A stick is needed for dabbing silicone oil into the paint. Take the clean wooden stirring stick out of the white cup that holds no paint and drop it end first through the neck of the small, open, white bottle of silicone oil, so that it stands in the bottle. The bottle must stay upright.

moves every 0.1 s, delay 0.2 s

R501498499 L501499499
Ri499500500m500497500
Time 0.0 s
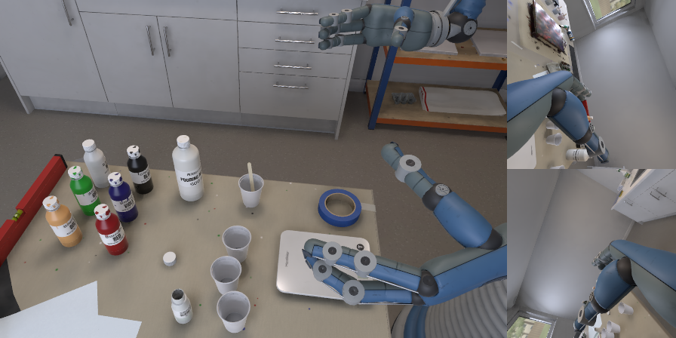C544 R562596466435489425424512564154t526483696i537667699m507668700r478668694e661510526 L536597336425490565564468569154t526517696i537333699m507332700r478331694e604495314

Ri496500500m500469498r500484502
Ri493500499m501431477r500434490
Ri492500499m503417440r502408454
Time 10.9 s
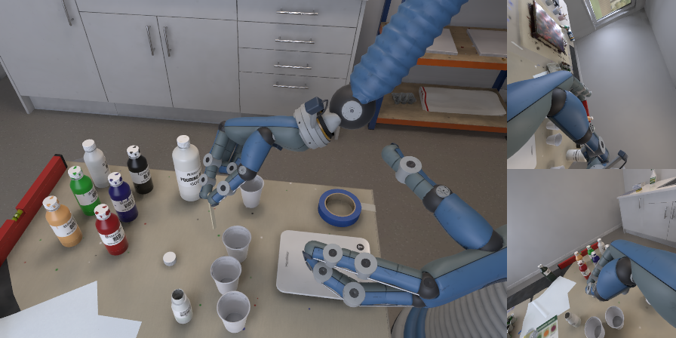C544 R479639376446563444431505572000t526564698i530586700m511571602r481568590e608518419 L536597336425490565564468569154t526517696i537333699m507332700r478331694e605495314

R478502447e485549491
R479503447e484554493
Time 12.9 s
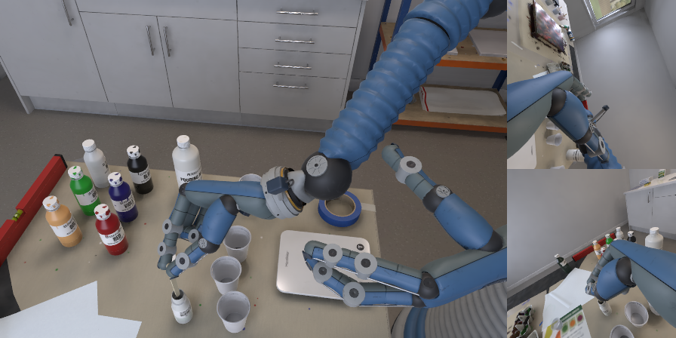C544 R463647343446563444431505572000t526564698i530586700m511571602r481568590e598553418 L536597336425490565564468569154t526517696i537333699m507332700r478331694e605495314

R502533502
R503531501
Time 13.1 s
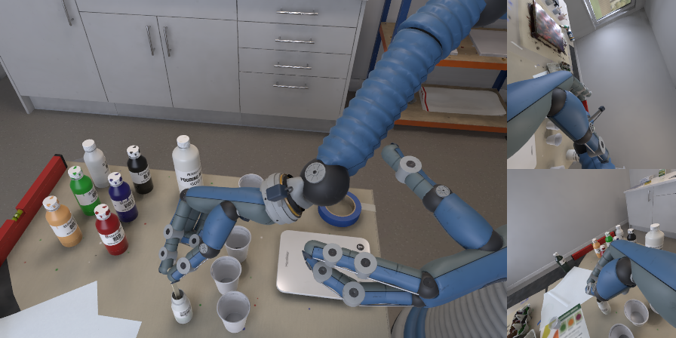C544 R463651343446562444431505572000t526564698i530586700m511571602r481568590e597557419 L536597336425490565564468569154t526517696i537333699m507332700r478331694e605495314

R502527501e502538496
R503523501e501538499
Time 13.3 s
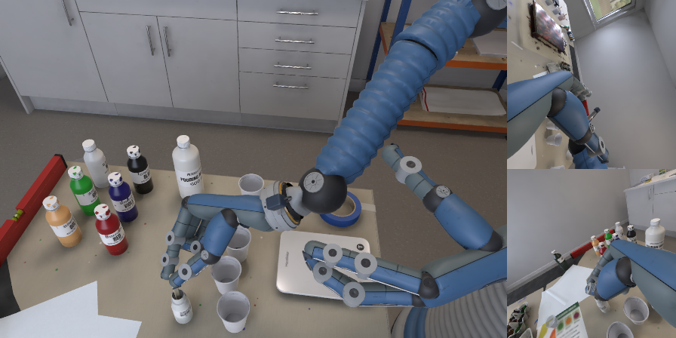C544 R463657343446562443431505572000t526564698i530586700m511571602r481568590e597562418 L536597336425490565564468569154t526517696i537333699m507332700r478331694e605495314

R503517501e501534500
R503512502
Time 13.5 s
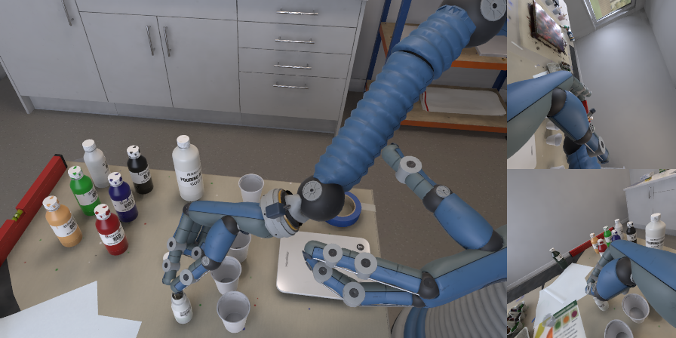C544 R463662343446562443431505572000t526564698i530586700m511571602r481568590e597566418 L536597336425490565564468569154t526517696i537333699m507332700r478331694e605495314

R502507502
hold
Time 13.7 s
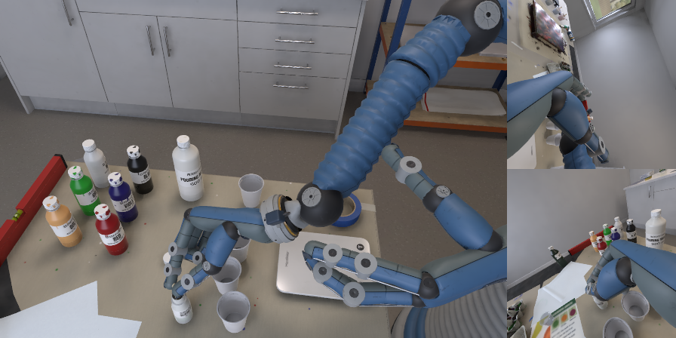C544 R463665343446562443431505572000t526564698i530586700m511571602r481568590e597570418 L536597336425490565564468569154t526517696i537333699m507332700r478331694e604495315

hold
R503499501
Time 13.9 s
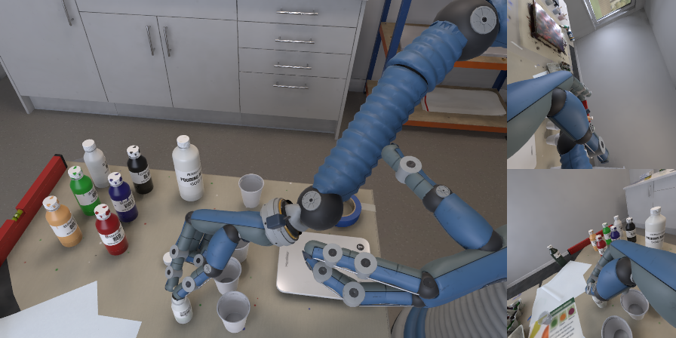C544 R464667343445562443431505572000t526564698i530586700m511571602r481568590e597572419 L536597336425490565564468569154t526517696i537333699m507332700r478331694e605495314

hold
hold
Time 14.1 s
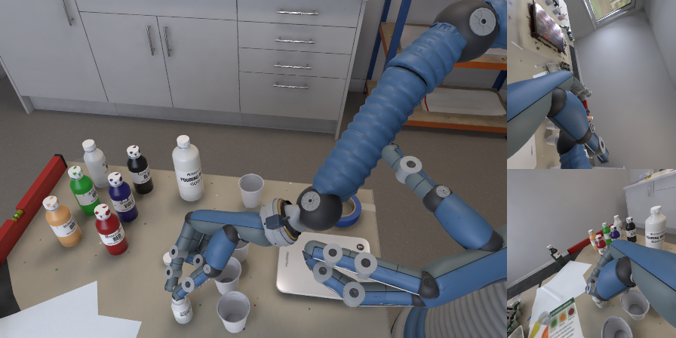C544 R463667343445562443431505572000t526564698i530586700m511571602r481568590e597573419 L536597336425490565564468569154t526517696i537333699m507332700r478331694e605495314

Rt501507498i501493498m500501500r500501500
Rt500502499i500498499m500501500
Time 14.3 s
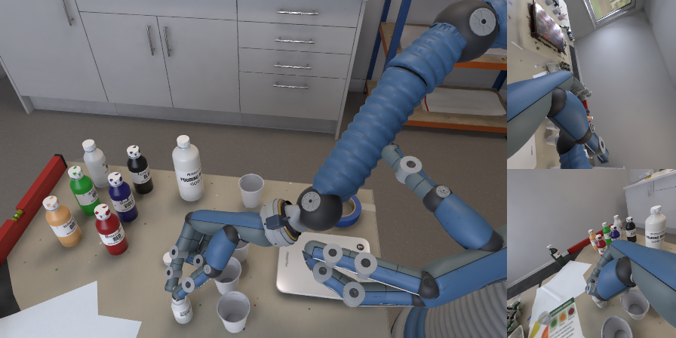C544 R464667343446562443431505572000t526564698i530586700m511571602r481568590e597573419 L536597336425490565564468569154t526517696i537333699m507332700r478331694e605495314

Rt500499500i500501500m500499500r500499500
Rt500498500i500502500m500499500r500499500
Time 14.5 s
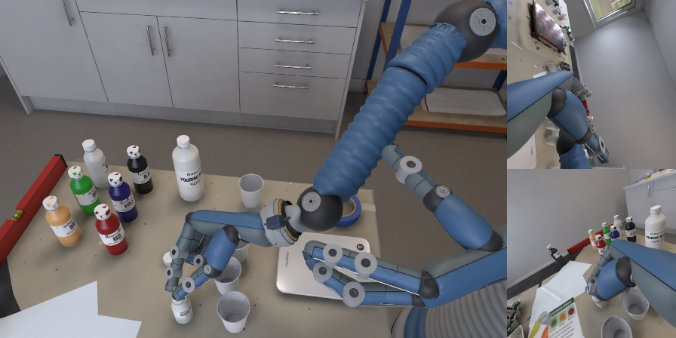C544 R464667343445562443431505572000t526564698i530587700m511572602r481568590e597573419 L536597336425490565564468569154t526517696i537333699m507332700r478331694e605495314

Rt500497500i499503500
Rt500496500i499504500
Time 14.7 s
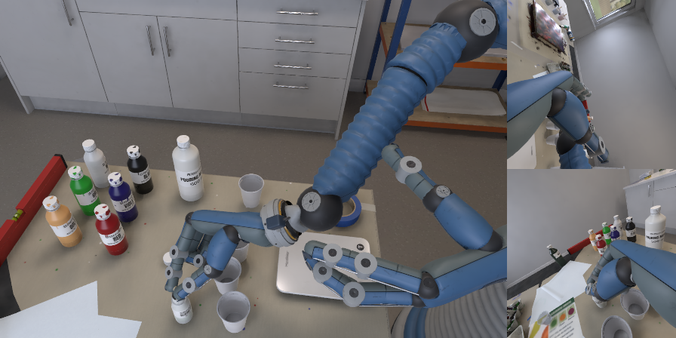C544 R464667343445562443431505572000t526563698i530587700m511572602r481568590e597573419 L536597336425490565564468569154t526517696i537333699m507332700r478331694e604495314

Rt500491500i499509500m500501506r500498507
Rm500499507r501497510
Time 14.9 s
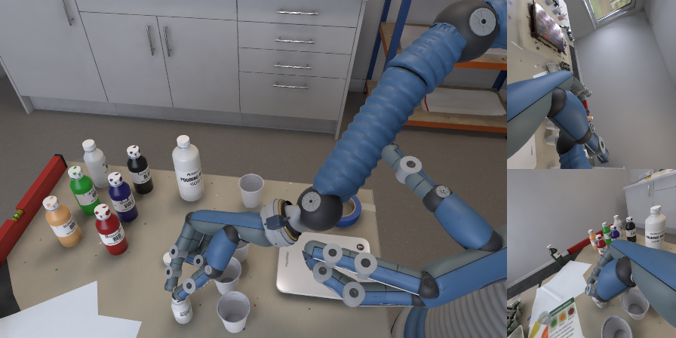C544 R464667343445562443431505572000t526561698i530589700m511571602r481568590e597573419 L536597336425490565564468569154t526517696i537333699m507332700r478331694e604495314

Rm500499512r501497510
Rr500499508
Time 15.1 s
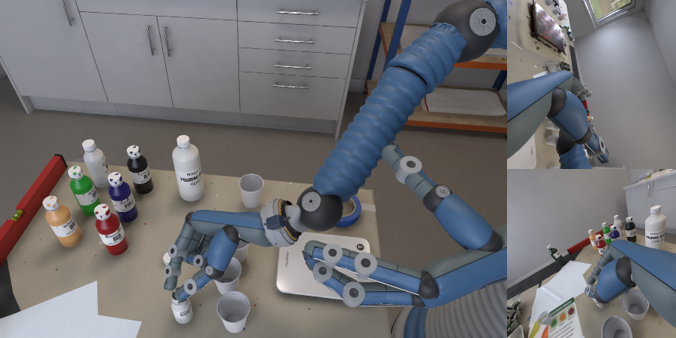C544 R464667343445562443431505572000t526557698i530592700m511571603r481567592e597573419 L536597336425490565564468569154t526517696i537333699m507332700r478331694e604495314

R502497502t500496500i499504500m500502506r500500505
R504493503t500488500i498511500m500500504r500501503
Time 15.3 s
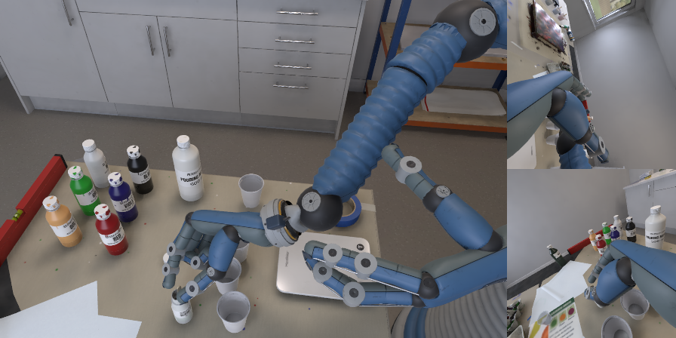C544 R464667343445562443431505572005t526553698i529597700m511570610r482564600e597573419 L536597336425490565564468569154t526517696i537333699m507332700r478331694e604495314

R506486506t500480500i497519500m500500503r500500502
R511475511t500479500i498521500m500499502
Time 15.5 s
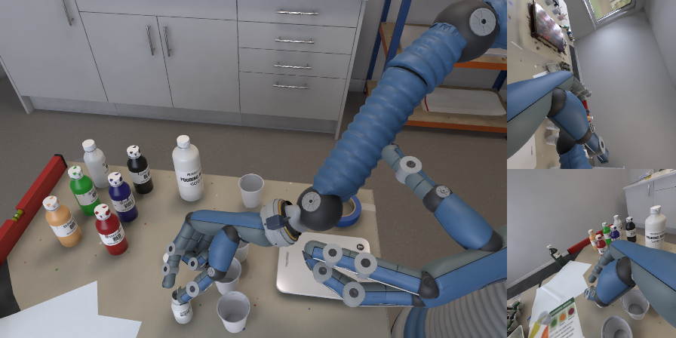C544 R464667343445562443431505572007t526552698i529599700m511571615r481564605e597573419 L536597336425490565564468569154t526517696i537333699m507332700r478331694e604495314

R515465516m500499502
R520456520
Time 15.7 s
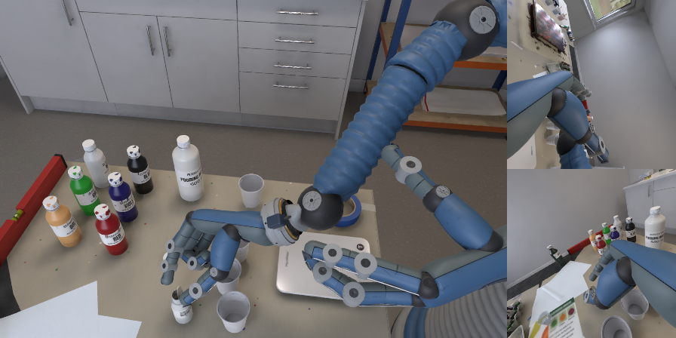C544 R464666343445561443431505572023t526541698i527609700m511571618r482565606e597571419 L536597336425490565564468569154t526517696i537333699m507332700r478331694e604495314

R523451523
R525449526
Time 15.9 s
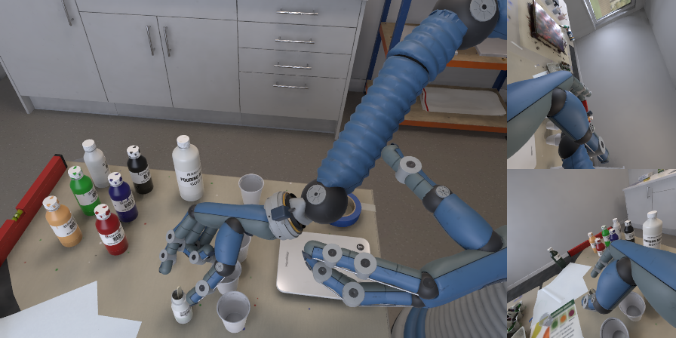C544 R466662345445561443431505573041t526529698i526622700m511570619r481564606e596566423 L536597336425490565564468569154t526517696i537333699m507332700r478331694e604495314

R526449527
R526452527
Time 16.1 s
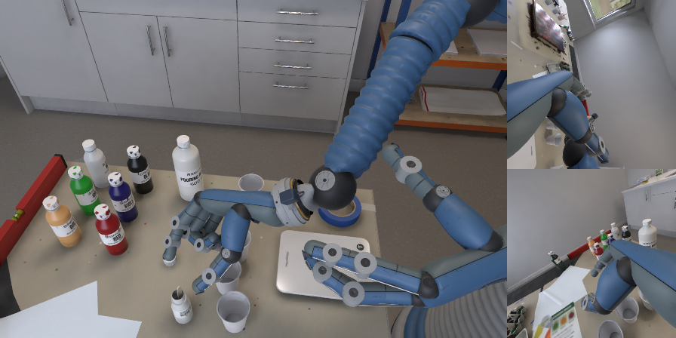C544 R469655348444561444431505573043t526527698i526623700m511570620r481564606e596558427 L536597336425490565565468569154t526517696i537333699m507332700r478331694e604495314

R525456524
R520464520
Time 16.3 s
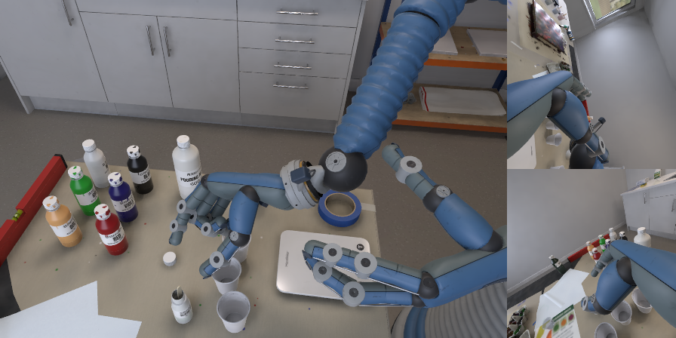C544 R472647352444561444432504573043t526527698i526623700m511570620r481564606e597549433 L536597336425490565565468569154t526517696i537333699m507332700r478331694e604495314

R516473515
R510483510
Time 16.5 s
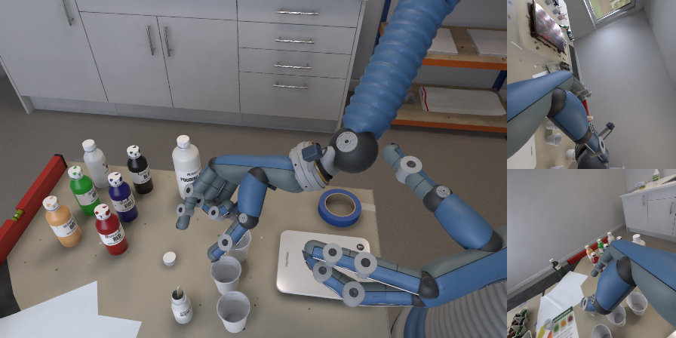C544 R476640356444561444432505573043t526527698i526623700m511570620r481564606e598541438 L536597336425490565565468569154t526517696i537333699m507332700r478331694e604495314

hold
hold
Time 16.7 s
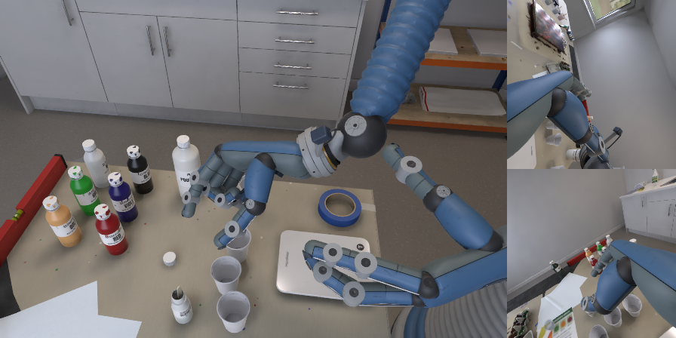C544 R479636359445561444431505573043t526527698i526623700m511570620r481564606e599536442 L536597336425490565565468569154t526517696i537333699m507332700r478331694e604495314

hold
hold
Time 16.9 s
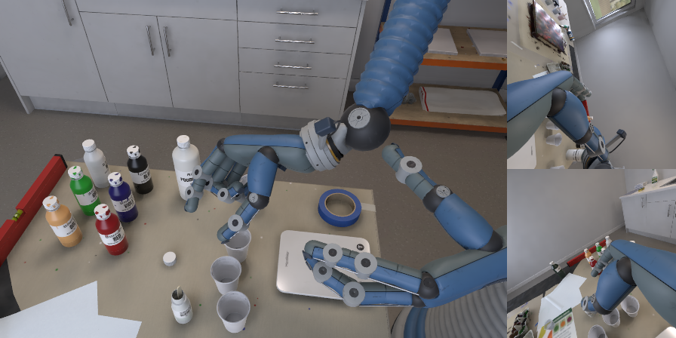C544 R480634360445561443431505572043t526527698i526623700m511570620r481564606e600534443 L536597336425490565564468569154t526517696i537333699m507332700r478331694e604495314

hold
hold
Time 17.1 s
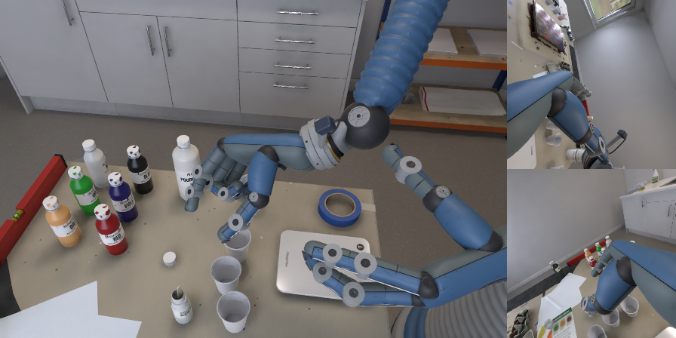C544 R480634360445562443431505572043t526527698i526623700m511570620r481564606e600534443 L536597336425490565564468569154t526517696i537333699m507332700r478331694e604495314

hold
R502498501
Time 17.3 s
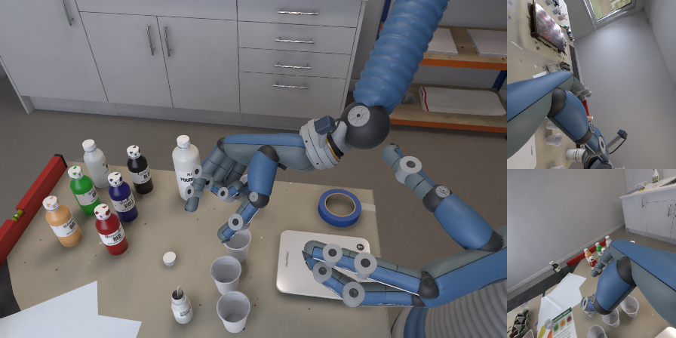C544 R480634360445562443431505572043t526527698i526623700m511570620r481564606e600533443 L536597336425490565564468569154t526517696i537333699m507332700r478331694e604495314

hold
hold
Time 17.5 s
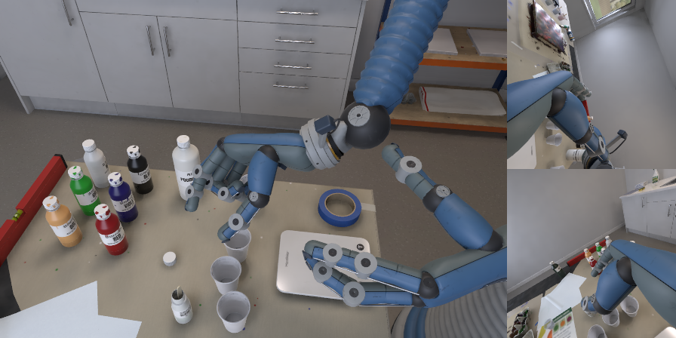C544 R480634360445562443431505572043t526527698i526623700m511570620r481564606e600533443 L536597336425490565564468569154t526517696i537333699m507332700r478331694e604495314

hold
hold
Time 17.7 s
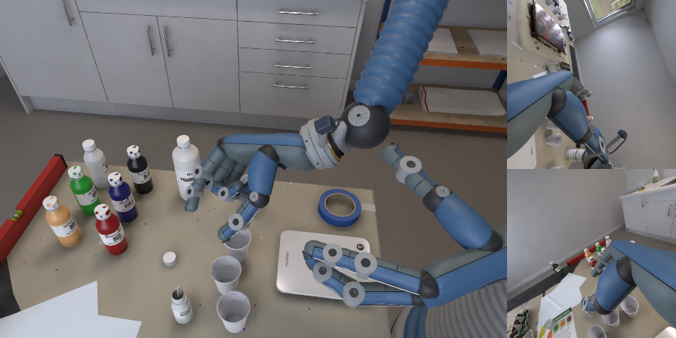C544 R480634360445562443431505572043t526527698i526623700m511570620r481564606e600533443 L536597336425490565564468569154t526517696i537333699m507332700r478331694e604495314

hold
hold
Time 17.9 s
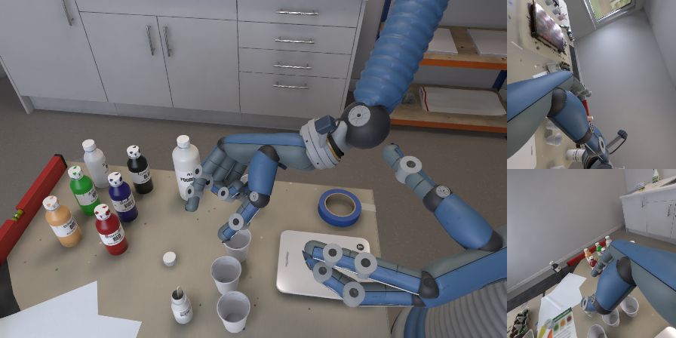C544 R480634360445562443431505572043t526527698i526623700m511570620r481564606e600533443 L536597336425490565564468569154t526517696i537333699m507332700r478331694e604495314

hold
hold
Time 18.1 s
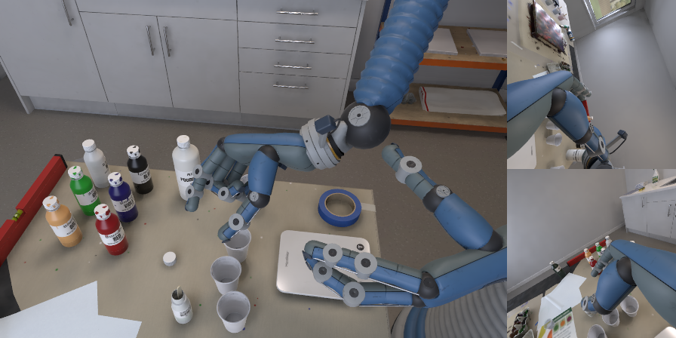C544 R480634360445562443431505572043t526527698i526623700m511570620r481564606e600533443 L536597336425490565564468569154t526517696i537333699m507332700r478331694e604495314

hold
hold
